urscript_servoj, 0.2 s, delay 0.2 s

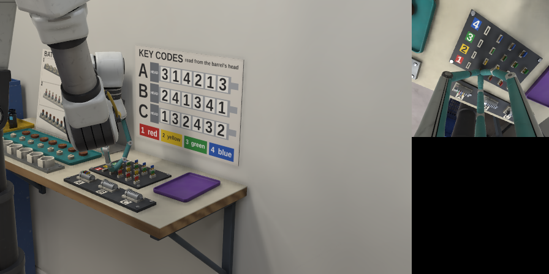R joints 22 -8 -49 85 12 -106 146, 460 104 28, 0 0 -100, -8 -100 0, 0, tips 0 -7 200, 5 3 199, -5 4 199. Torso joints 525. Camera -488 -880 524, 79 55 -28, 58 -82 3
servoj([0.3892, -0.1416, -0.8510, 1.4899, 0.2041, -1.8489, 2.5458])
rq_move(255)
set_thumb([0.000, -0.007, 0.200])
set_index([0.005, 0.003, 0.199])
set_middle([-0.005, 0.004, 0.199])
set_torso([0.525])

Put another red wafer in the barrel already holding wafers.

servoj([0.3793, -0.1482, -0.8465, 1.5562, 0.1943, -1.9134, 2.5537])
set_thumb([0.000, 0.001, 0.196])
set_index([-0.004, -0.003, 0.196])
set_middle([0.003, -0.002, 0.195])
